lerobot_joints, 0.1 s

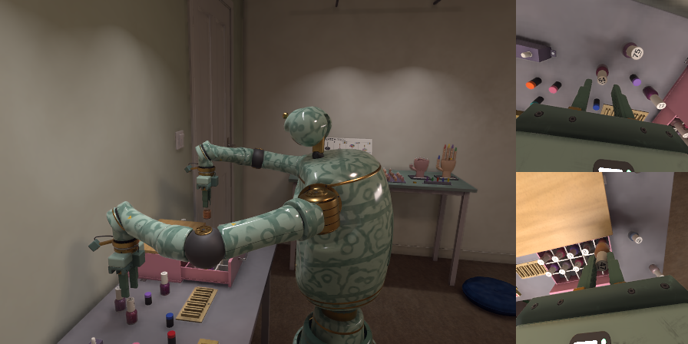R joints 102 32 -78 94 135 -127 -74, 534 -150 210, 2 0 -100, 1 -100 0, 20. L joints 92 43 -80 73 119 -112 -114, 602 323 110, 0 1 -100, 1 -100 -1, 37. Torso joints 252. Base. Camera 97 1113 661, 17 -96 -23, -98 -18 1
{"right_j1.pos": 101.8, "right_j2.pos": 32.4, "right_j3.pos": -78.0, "right_j4.pos": 93.8, "right_j5.pos": 135.2, "right_j6.pos": -126.7, "right_j7.pos": -74.2, "right_grip.pos": 18, "left_j1.pos": 92.2, "left_j2.pos": 43.2, "left_j3.pos": -79.9, "left_j4.pos": 72.7, "left_j5.pos": 118.7, "left_j6.pos": -112.0, "left_j7.pos": -113.9, "left_grip.pos": 33, "t1.pos": 251.8, "forward.pos": 0.0, "left.pos": 0.0, "turn_left.pos": 0.0}

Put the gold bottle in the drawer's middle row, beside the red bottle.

{"right_j1.pos": 101.7, "right_j2.pos": 31.6, "right_j3.pos": -79.9, "right_j4.pos": 102.3, "right_j5.pos": 134.9, "right_j6.pos": -123.3, "right_j7.pos": -66.8, "right_grip.pos": 0, "left_j1.pos": 92.2, "left_j2.pos": 43.2, "left_j3.pos": -79.9, "left_j4.pos": 72.7, "left_j5.pos": 118.7, "left_j6.pos": -112.0, "left_j7.pos": -113.9, "left_grip.pos": 33, "t1.pos": 251.8, "forward.pos": -0.1, "left.pos": 0.0, "turn_left.pos": 0.0}
